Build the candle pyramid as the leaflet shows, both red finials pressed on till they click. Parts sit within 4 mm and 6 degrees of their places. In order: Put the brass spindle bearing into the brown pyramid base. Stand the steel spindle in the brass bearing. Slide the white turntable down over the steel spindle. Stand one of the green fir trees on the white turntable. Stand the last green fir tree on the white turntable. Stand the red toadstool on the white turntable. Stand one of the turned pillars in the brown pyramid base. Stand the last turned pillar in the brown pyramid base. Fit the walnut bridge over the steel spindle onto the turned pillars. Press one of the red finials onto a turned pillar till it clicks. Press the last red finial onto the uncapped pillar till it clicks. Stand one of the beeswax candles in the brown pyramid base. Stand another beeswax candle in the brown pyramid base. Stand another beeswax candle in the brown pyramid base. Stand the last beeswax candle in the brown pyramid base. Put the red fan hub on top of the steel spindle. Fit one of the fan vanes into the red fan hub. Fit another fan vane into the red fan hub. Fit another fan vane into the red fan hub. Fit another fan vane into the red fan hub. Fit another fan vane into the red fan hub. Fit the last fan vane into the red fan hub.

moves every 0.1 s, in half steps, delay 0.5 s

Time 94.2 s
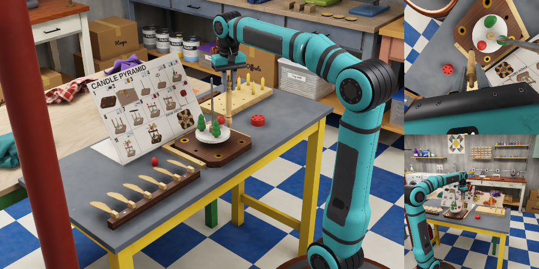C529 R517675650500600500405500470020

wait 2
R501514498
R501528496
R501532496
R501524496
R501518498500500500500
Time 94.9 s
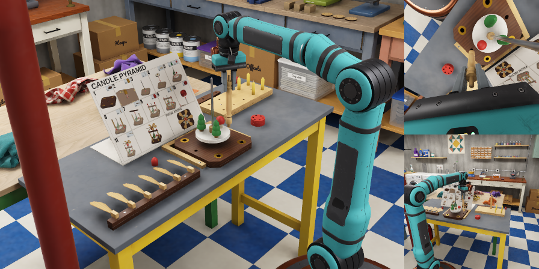C529 R518675650500600500405500470020

R501518498
R500520500
R501520498
R501514498
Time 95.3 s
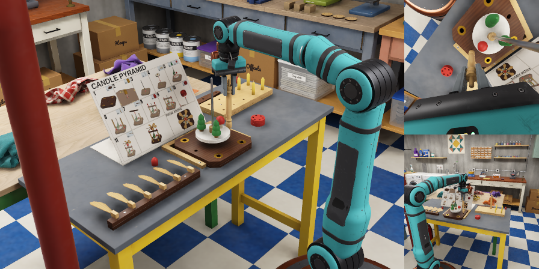C529 R517681650500600500405500470020

hold
hold
R501502498500500500516
hold
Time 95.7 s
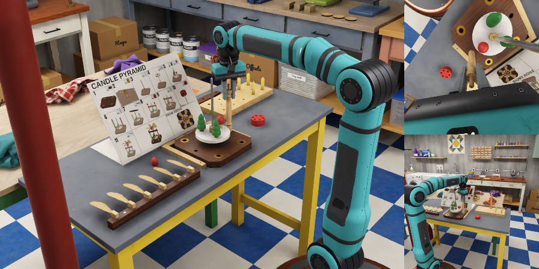C529 R517685650500600500405500470020

hold
hold
R503484499
R503464499
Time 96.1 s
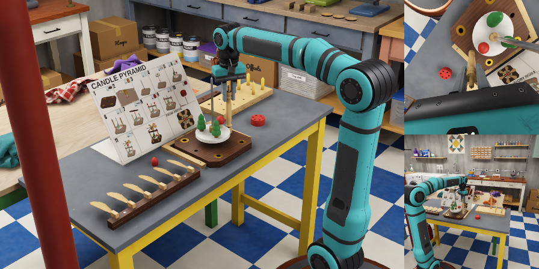C529 R517685650500600500405500470021

R502446501
R500436500
R501440517
R503448545
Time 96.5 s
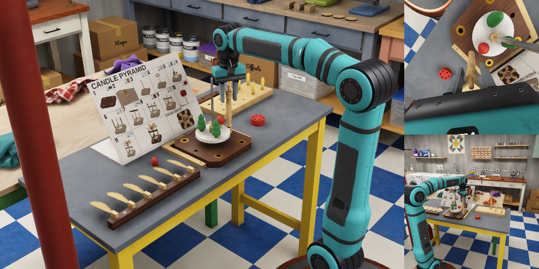C529 R517685650500600500405500470036

R504464579500500500503
R505476602
R507484616500500500503
R508486620
